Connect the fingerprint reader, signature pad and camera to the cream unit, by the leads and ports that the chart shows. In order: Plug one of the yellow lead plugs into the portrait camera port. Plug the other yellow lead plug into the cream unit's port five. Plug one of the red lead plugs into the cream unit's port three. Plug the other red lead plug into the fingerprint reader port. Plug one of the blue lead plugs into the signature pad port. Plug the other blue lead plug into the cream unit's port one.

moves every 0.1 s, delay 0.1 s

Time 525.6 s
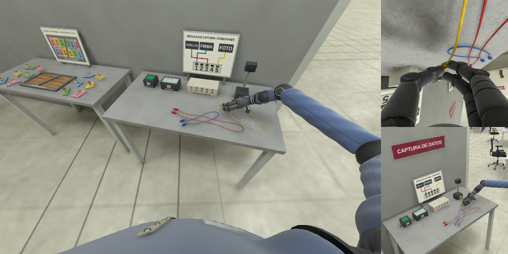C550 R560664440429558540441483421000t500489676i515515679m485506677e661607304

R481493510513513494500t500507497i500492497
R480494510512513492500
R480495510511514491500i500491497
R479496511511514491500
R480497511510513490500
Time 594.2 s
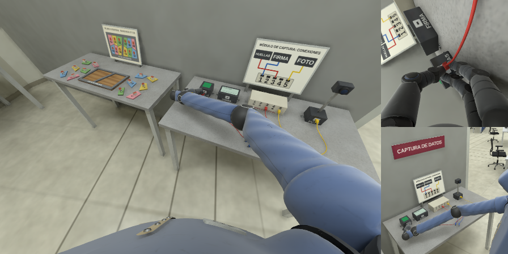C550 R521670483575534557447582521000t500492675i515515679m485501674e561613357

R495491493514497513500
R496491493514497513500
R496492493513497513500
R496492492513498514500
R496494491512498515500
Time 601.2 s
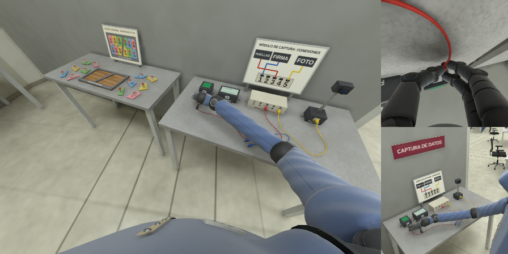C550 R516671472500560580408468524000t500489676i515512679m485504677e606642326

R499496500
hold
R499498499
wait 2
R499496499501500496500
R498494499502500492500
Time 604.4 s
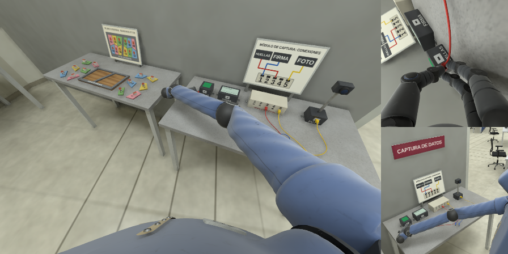C550 R508669483578536552447582521000t500490676i515512679m485502677e541609358

Rm500499500
hold
hold
R507499498500501501500
R515499497501501501500
R525499495501501501500
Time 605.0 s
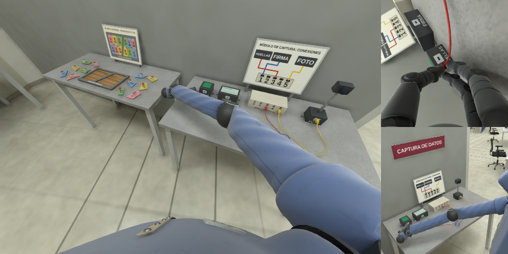C550 R509669483577537551447582521000t500489676i515512679m485503677e543610358

R529498494501502501500
R525498496501502501500t500504498
R514499497
R505499498
hold
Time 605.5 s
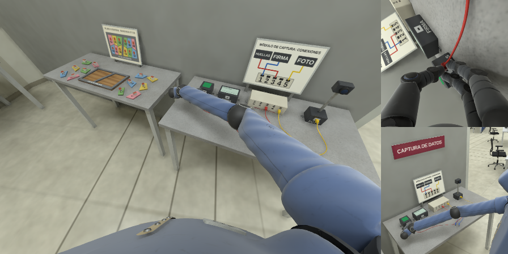C550 R520669481578538550446580524000t500489676i515512679m485503677e555613357

Rt500504499
hold
hold
hold
hold
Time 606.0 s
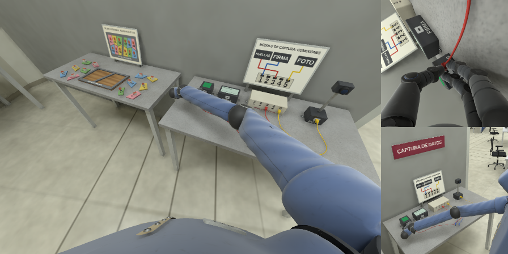C550 R521669481578538550446581524000t500489677i515512679m485503677e556613357

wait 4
R498498499
hold
hold
hold
R498500500501500499500
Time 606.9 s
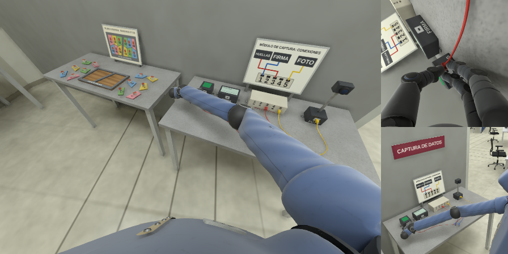C550 R521669482578537550446581524000t500489677i515512679m485503677e556613357

R497502501501499499500
R495502502501499499500
R496502502500499499500
R497500502500499499500
R499499502
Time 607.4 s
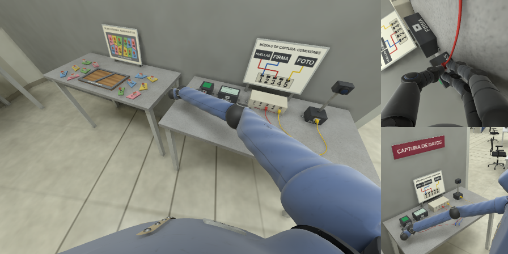C550 R520671483578536551447581524000t500489677i515512679m485503677e553612357

R501498503
R501498503
R501498503
R502498504t500505498m500498499
R504498504t500506498i500492498
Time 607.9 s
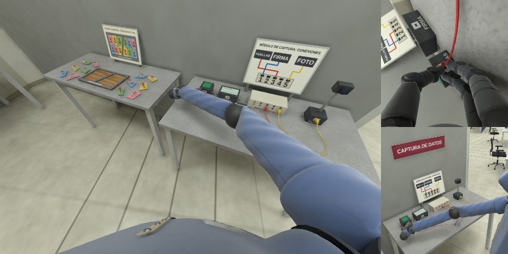C550 R520671485578536552447581524000t500489677i515512679m485503677e552611358

R506499505t500507497i500492497m500497498
R507499506t500508497i500491497m500496498
R508499506t500508496i500490496
R507499505t500509496m500495498
hold
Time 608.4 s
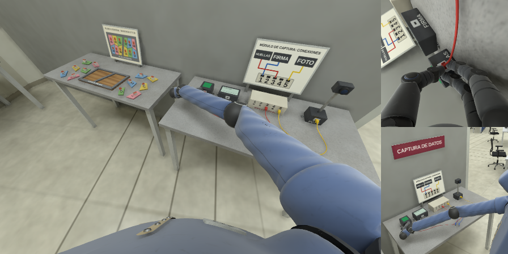C550 R521670487578536552447581524000t500490676i515512678m485502677e551610359

hold
R503499500
R500499496501500499500m500496498
R499499496t500503498i500494497m500501499
R499498497t500494500i500503499m500512501
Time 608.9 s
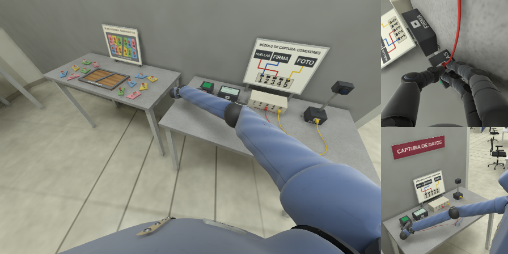C550 R521671486578535552447581524000t500490676i515512679m485502677e551610358

Rt500488501i500509499m500516501
R498496497t500487501i500509500m500517502
Ri500508500
R498498499t500497500i500503500
R494498499m500502500
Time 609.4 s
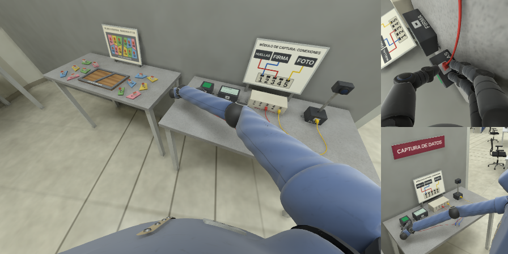C550 R521670485578535552447582524021t500477677i515521678m485520678e552610358

R488497498
R484496496
R484496494
R490497495
hold
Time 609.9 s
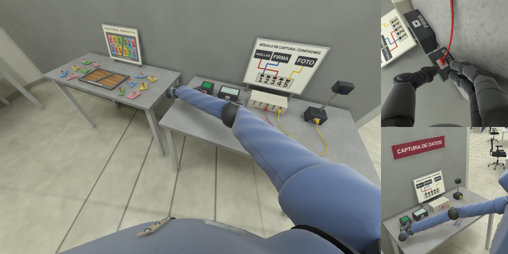C550 R515669484578535552447582524023t500477677i515522678m485521678e547610358

hold
hold
R498491499499500500500
R496483498498501500500
R493475498496502500500
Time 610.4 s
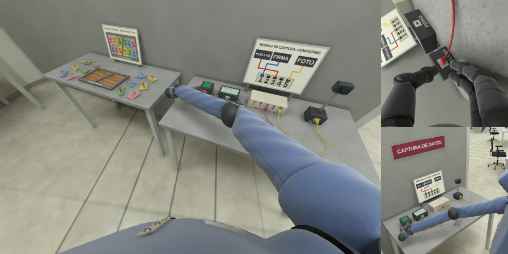C550 R514668484578535552447582524023t500477677i515522678m485521678e547610358

R490475498495502500500
R491495500495502500500
R495517501495503499500
R498522500496502499500
R499513500
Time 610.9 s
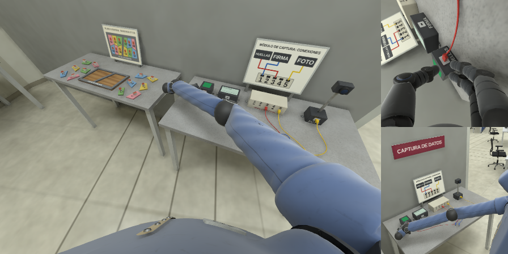C550 R511666485580540545448584518022t500477677i515522678m485521678e539607358

R501505499
hold
hold
R499499498
hold
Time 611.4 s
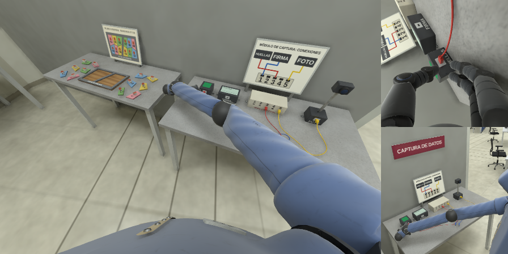C550 R511669485580540544448584517022t500477677i515522678m485521678e536608358

hold
hold
R505500500500501500500
R511501501500502500500
R514502502500502500500
R514502502
